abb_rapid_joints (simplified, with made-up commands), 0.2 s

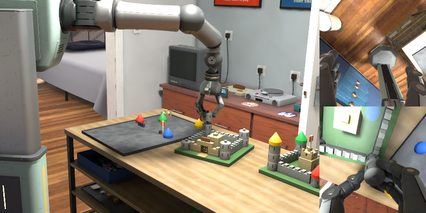R joints 80 90 -100 79 -70 6 -3, 355 -664 125, 0 4 -100, 13 99 4, 33, tips 0 -23 143, 23 15 145, 0 28 147, -23 14 145. L joints 143 38 -130 107 -76 36 -120, 499 252 424, 0 0 -100, 0 -100 0, 126, tips 0 76 145, 23 -74 147, 0 -74 147, -23 -74 147. Torso joints 856. Base. Camera -1348 -641 613, 96 10 -26, 11 -99 1
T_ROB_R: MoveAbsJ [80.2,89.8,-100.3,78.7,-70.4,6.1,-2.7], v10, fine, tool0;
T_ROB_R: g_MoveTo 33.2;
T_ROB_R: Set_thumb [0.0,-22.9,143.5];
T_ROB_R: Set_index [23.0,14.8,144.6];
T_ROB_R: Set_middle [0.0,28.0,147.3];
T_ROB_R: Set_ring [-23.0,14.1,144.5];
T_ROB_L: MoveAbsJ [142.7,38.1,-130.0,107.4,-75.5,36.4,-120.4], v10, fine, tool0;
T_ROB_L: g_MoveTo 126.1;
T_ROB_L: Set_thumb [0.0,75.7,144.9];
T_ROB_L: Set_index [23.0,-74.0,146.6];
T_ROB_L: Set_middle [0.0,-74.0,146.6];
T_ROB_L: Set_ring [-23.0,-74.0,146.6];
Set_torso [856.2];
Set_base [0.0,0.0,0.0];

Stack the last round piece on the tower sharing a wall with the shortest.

T_ROB_R: MoveAbsJ [79.7,89.5,-100.6,77.7,-69.6,7.4,-4.6], v20, fine, tool0;
T_ROB_R: g_MoveTo 18.7;
T_ROB_R: Set_thumb [0.0,-1.9,135.4];
T_ROB_R: Set_index [23.0,8.1,142.4];
T_ROB_R: Set_middle [0.0,4.2,140.3];
T_ROB_R: Set_ring [-23.0,8.0,142.5];
Set_base [0.1,0.1,0.0];
